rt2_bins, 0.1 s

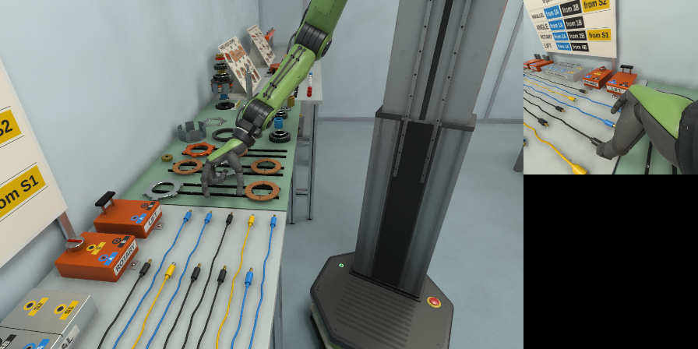R 417 -367 871, 47 35 -81, 59 -80 0, 44, tips 15 7 124, 15 86 125, 6 44 74, -10 40 66. Base. Camera 903 81 1303, -71 -48 -51, -54 84 -4

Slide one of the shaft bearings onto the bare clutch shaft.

0 128 128 128 128 128 128 140 128 128 128 128 128 128 128 128 128 128 128 128 128 128 122
